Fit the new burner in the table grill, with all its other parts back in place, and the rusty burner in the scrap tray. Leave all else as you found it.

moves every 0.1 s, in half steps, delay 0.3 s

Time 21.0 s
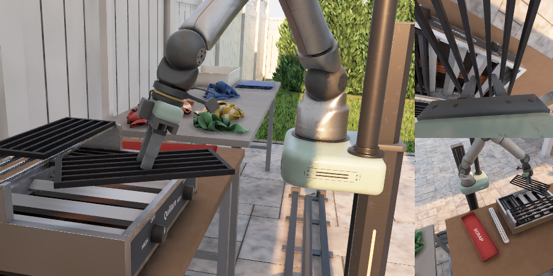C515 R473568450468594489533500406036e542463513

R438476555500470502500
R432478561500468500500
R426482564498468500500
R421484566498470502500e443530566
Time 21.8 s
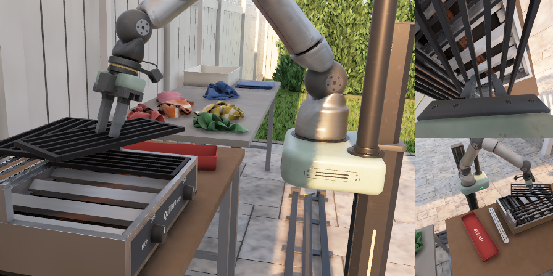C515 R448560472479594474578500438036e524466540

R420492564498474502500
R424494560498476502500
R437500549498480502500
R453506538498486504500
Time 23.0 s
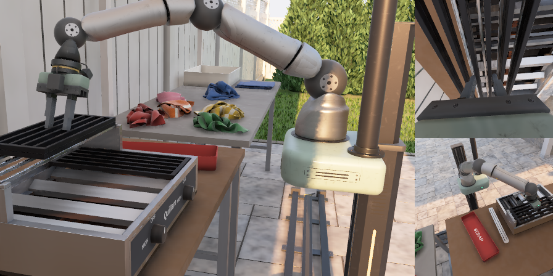C515 R415565498492594467597500477036e501494554

hold
hold
hold
hold
R500502500
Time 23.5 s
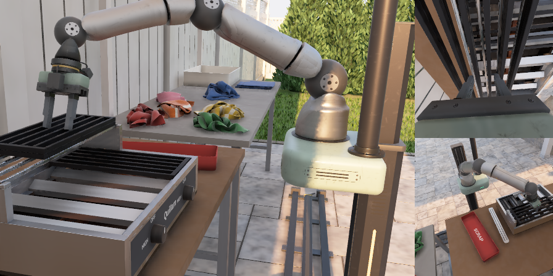C515 R415565498492594467597500477046e501494554

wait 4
R500502500
hold
hold
hold
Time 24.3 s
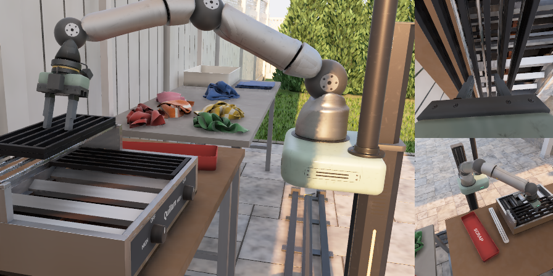C515 R415565498492594467597500477046e501494554

R500488500
R502478500
R508472501500506500500
R514472503500512500500
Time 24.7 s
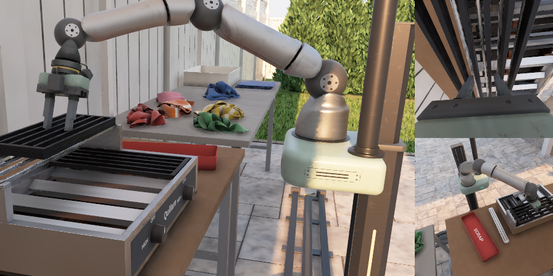C515 R415565498492594467597500477046e501494554

R524476504500520498500
R534482506502528496500
R540490505502532496500
R543494507502534496500
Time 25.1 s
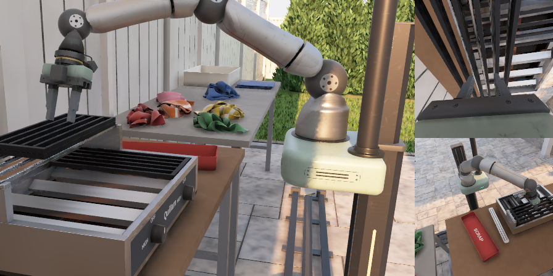C515 R417560499490594468596500470046e503489555

R543500509504536496500
R543502507504536496500
R545502507502534496500
R545504509502534496500
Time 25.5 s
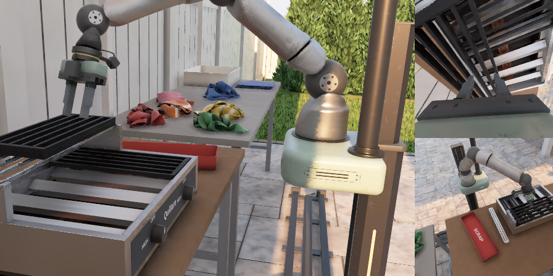C515 R426558500485595472585498447046e511477555

R543506509502536496500
R543506507502536496500
R545508507504534496500
R545508509504534496500
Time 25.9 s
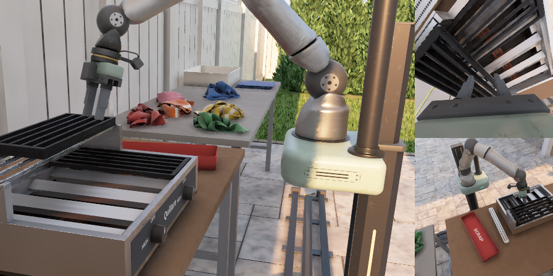C515 R436559502481596478567497426046e520468553

R545510507502534496500
R545510507502536496500
R545510509504536496500
R545512509504534496500
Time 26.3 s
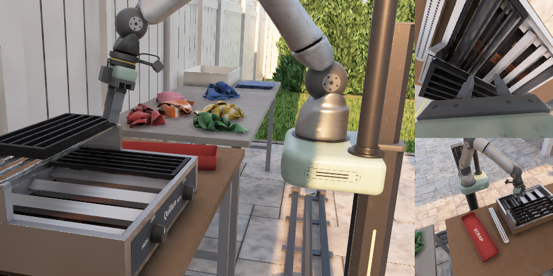C515 R446560504479597486544497410046e528461548

R545512509502534496500
R545514507502536496500
R545518507502536496500
R545520507502534496500
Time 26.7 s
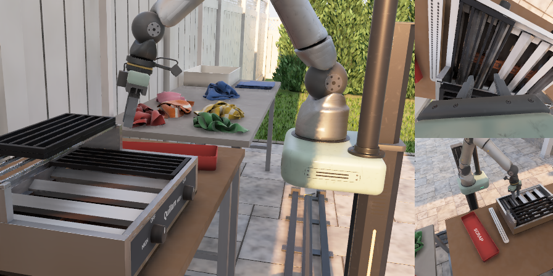C515 R456563506479598493518497402046e536457544

R543524507502530496500
R534526506502526496500
R524528504502520498500
R518528503502514498500
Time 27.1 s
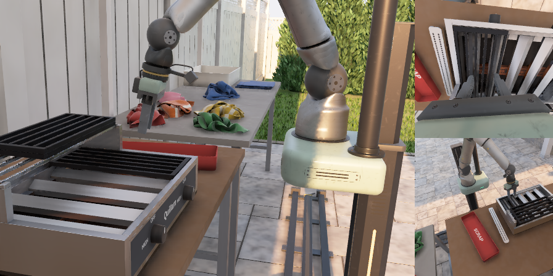C515 R466567508481598500491498400046e541454540

R508518501
R502510502
hold
hold
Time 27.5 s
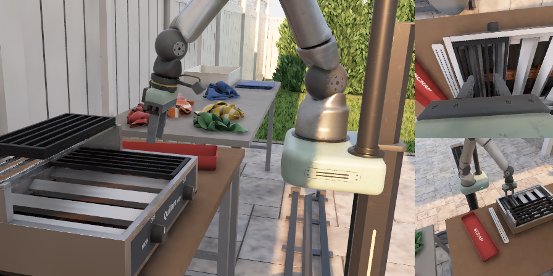C515 R471573508483598504477500403046e541454536

hold
R490502501
R478504504
R463508511
R447514514
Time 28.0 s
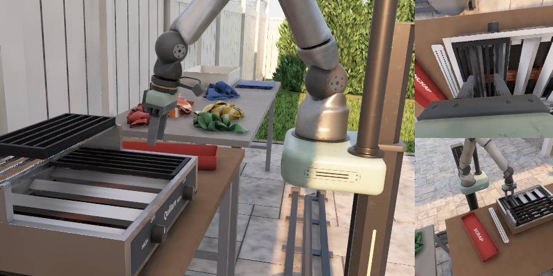C515 R471574509483598504477500403046e541455536

R435524517
R431534517
R445542514
R465544509
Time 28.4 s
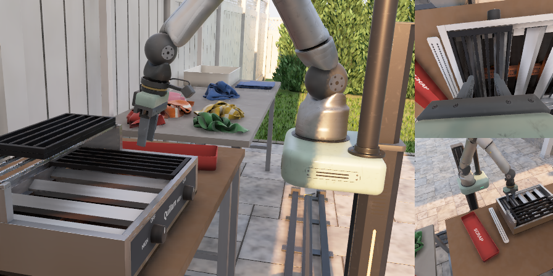C515 R463576510483599504477500403046e535458536

R482538503
R494530500
R500520500
R502508500
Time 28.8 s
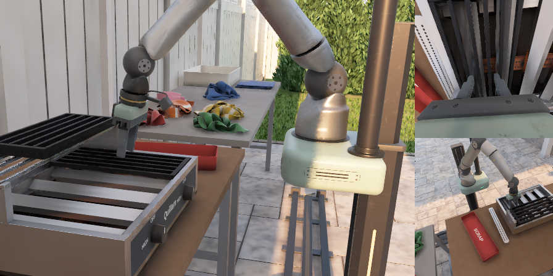C515 R451585513484599504477500403046e524467536

hold
hold
R500500500500500500460
R500500500500500500460
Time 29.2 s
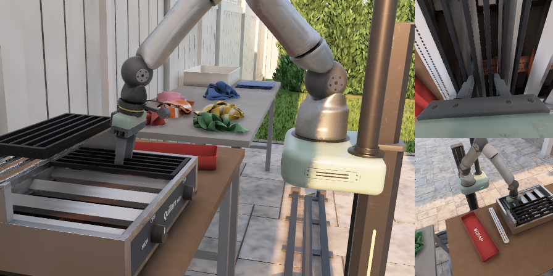C515 R450589514483598504477500403046e522469535

R500500500500500500490
R500500500500500500490
R500500500500500500490
hold
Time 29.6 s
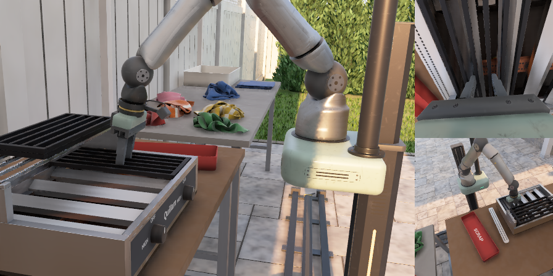C515 R450589513483598504477500403036e522469535

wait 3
R500490498
R500478496
R497466490
R495460488
R497462492
R500474496
hold
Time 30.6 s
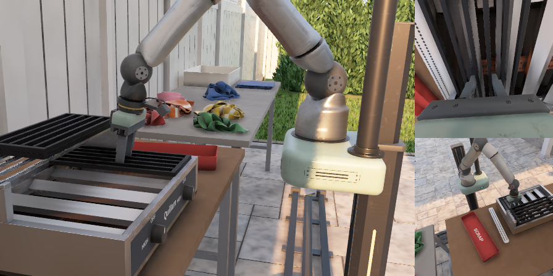C515 R450587512484599504477500403036e523468535

hold
hold
hold
R512492497500498502500
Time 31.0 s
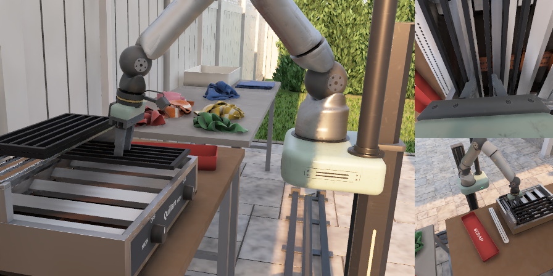C515 R450583511483599504477500403036e524467535

R528490494500496502500
R553488486500492500500
R573486481500486500500
R588482473502480500500
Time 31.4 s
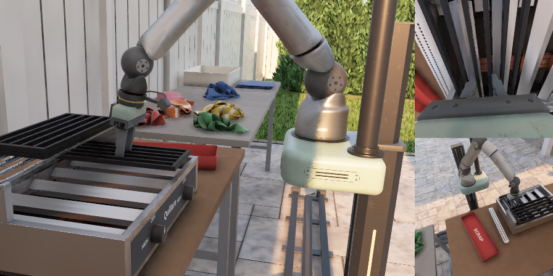C515 R452583511483598503479500402036e525466535

R592474471502476500500
R586466468500470500500
R572460469500468500500
R552454470500466500500
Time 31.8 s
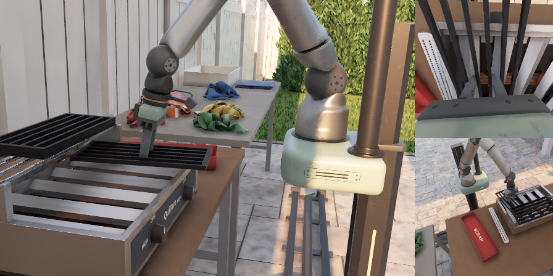C515 R468581506482598502491500400036e533460534

R534452473500466500500
R516450477500468500500
R505448480500468500500
R489450483500466502500
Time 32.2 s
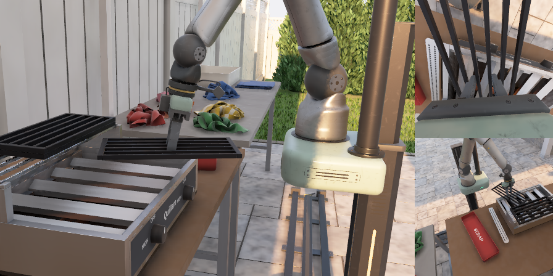C515 R483574499483598497518500402036e545453537

R477454486500466502500e491500521
R461460489498468502500e477506520
R446464496498468502500e471512514
R434468499500468502500e461520511
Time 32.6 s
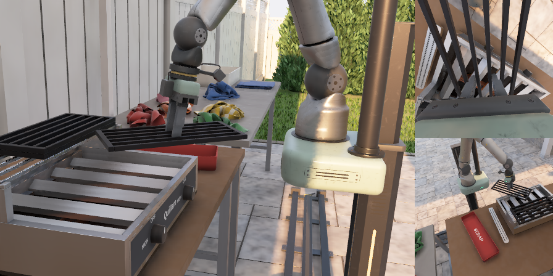C515 R483564495485599493544501410036e549450541

R420472502500470502500e449526512
R408476505498470502500e441534514
R402480509498470502500e435542515
R401482511498470502500e433548511
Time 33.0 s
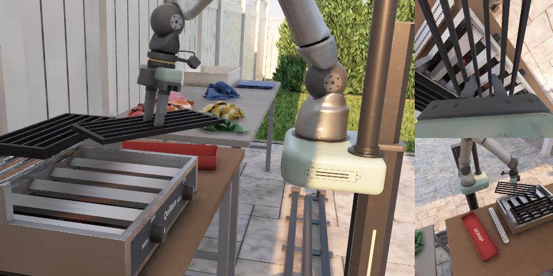C515 R470559494488599490567500426036e541453545

R400482509498470502500
R400486509498472502500
R400488509500472502500
R401492511500472502500
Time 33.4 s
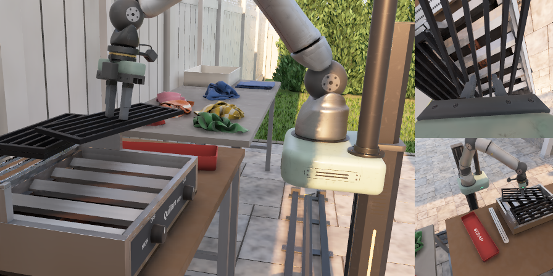C515 R448556495491599486584500445036e526463548

R406498509498472502500
R422508508498478502500
R440514504500484502500
R466518502
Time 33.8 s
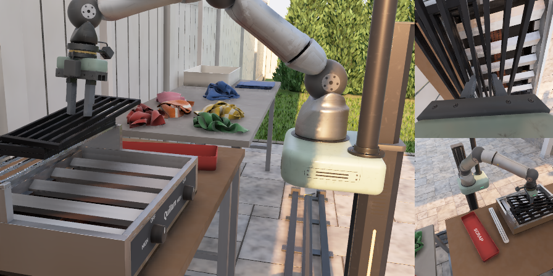C515 R426556497495599484594499467036e510479548

R488518501500500502500
R498506502
hold
hold
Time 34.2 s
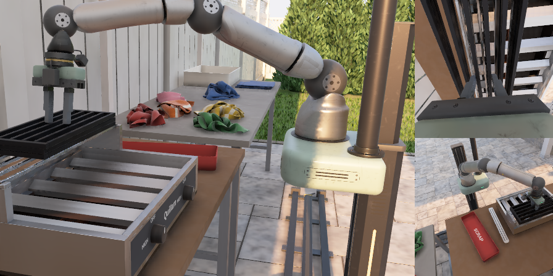C515 R415562498497599483597500477036e500496543

R498512502500500502510
hold
hold
hold
hold
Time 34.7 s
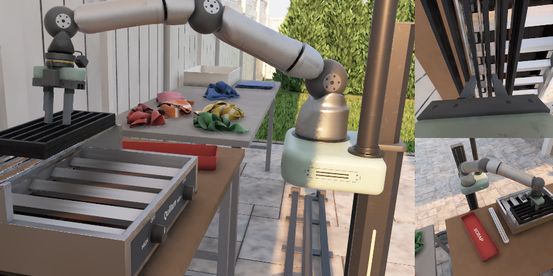C515 R415562498496598483597500478046e500496544

hold
hold
R500488500
R502476500500502500500
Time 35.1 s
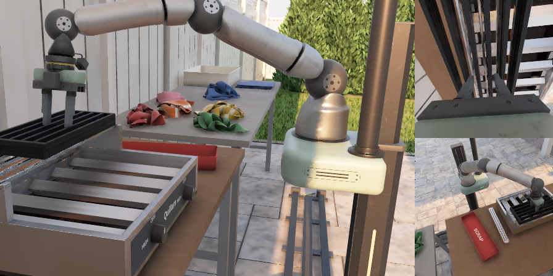C515 R415563498495598483597501477046e500496544

R508472501500506498500
R514474505500512498500
R525480508502520500500
R535484509502528500500
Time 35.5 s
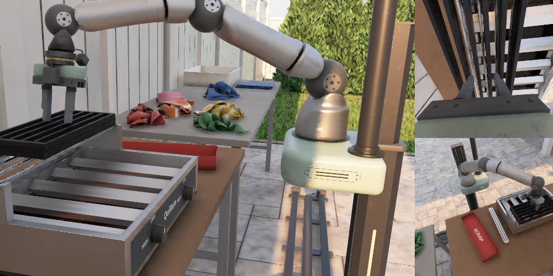C515 R415560498495598483597501476046e501495544

R541492511500532498500
R543498513500534496500
R545500513502536498500
R545502513502536498500
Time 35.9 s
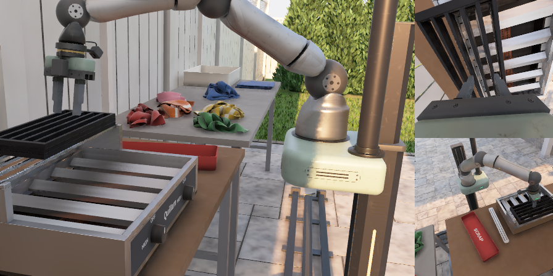C515 R421556500493599485591500459046e506486546

R545506513500536498500
R543508515500536498500
R545506513502534498500
R545508513502534498500
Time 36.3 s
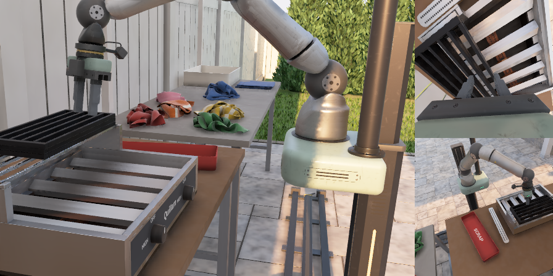C515 R431556503491599488577499436046e514474548

R543510513502534498500
R543510513502536496512
R545510511500536496500
R545512513500534498500
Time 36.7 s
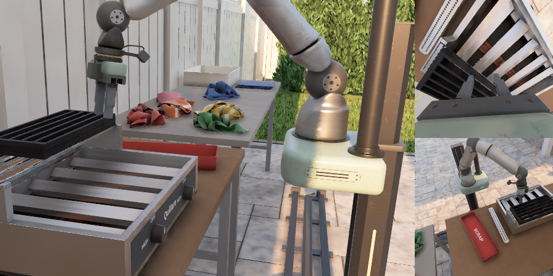C515 R441558506489599491556499417046e522466548

R543512515502534498500
R545514513502536498500
R545516513502536498500
R545516513502534498500
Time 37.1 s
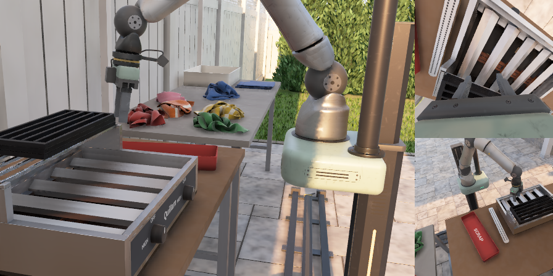C515 R451561509489599495531498405058e529460546

R545520513500534498500
R543522513500534498500
R539524511502532498500
R535528509502526498500
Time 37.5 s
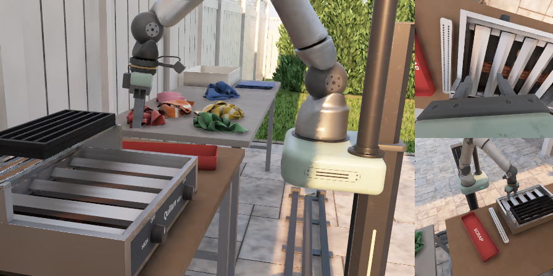C515 R461565512489599499504499400058e536456544

R527530508500520498500
R516528505500512498500
R508520501502506500500
hold
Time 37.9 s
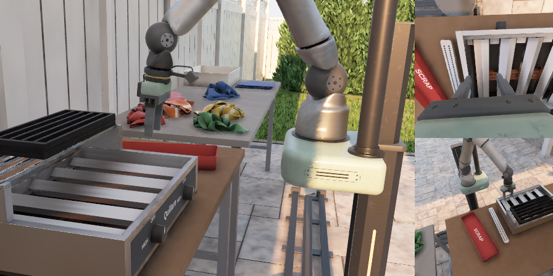C515 R470570515491600501482500402058e539454542

R500502500
hold
hold
hold
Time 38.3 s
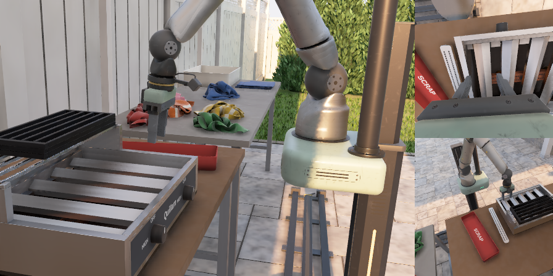C515 R471574515491600503477500403058e539455541

R488504503
R472512506
R451526512
R435540517
R429554517
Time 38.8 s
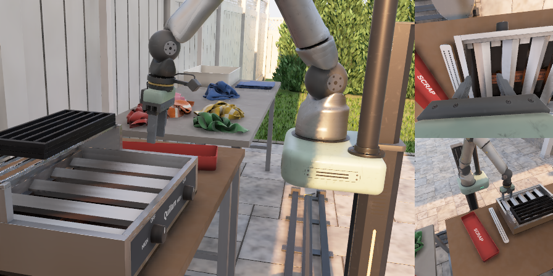C515 R470574516491600502477500403058e538456541

R437560515498500500500
R463560509
R484554505
R496544502
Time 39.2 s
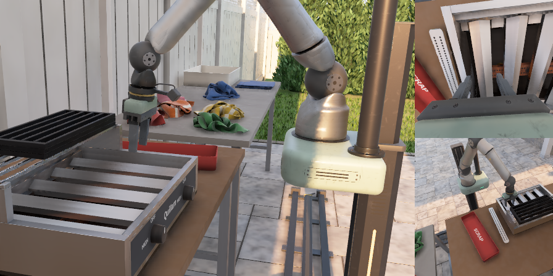C515 R457583519491600503477500403058e526464540

R498536500
R500522500
R502508500
hold
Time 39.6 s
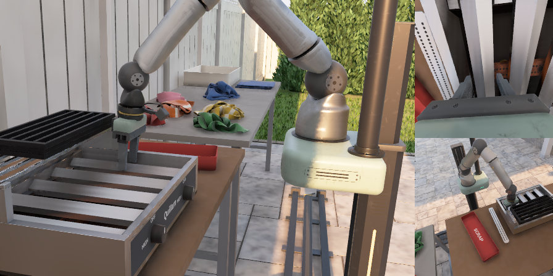C515 R452595520491600502477500403058e517472540

hold
R500500498500500500460
R500500500500500500460
R500500500500500500460
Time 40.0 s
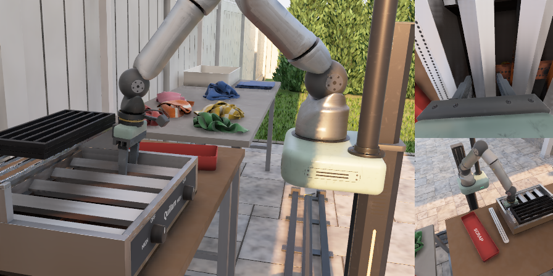C515 R452598520491600502477500403058e516474539

R500500500500500500490
R500500500500500500490
R500500500500500500490
hold
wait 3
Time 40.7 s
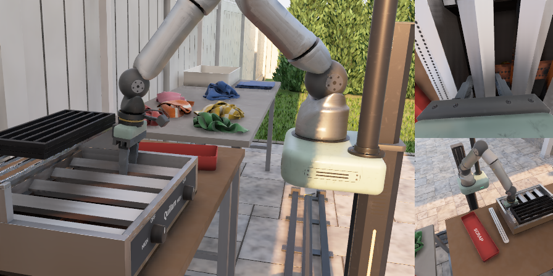C515 R452598520491600502477500403050e516474539

R500488500
R500472500e511486511
R500452500
R498438502
R500444498
R500460498
